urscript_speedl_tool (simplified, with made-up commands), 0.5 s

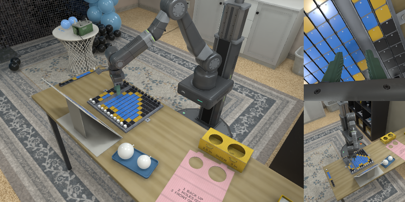R -178 780 1021, 0 100 0, -38 0 93, 38. Base. Camera 841, 1 64 77, 100 -2 0

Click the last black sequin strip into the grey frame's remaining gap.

speedl(in_tool([0.029, 0.087, 0.002, 0.00, 0.00, 0.74]), a=5)
rq_move(167)
set_base([0.000, 0.000, 0.000])
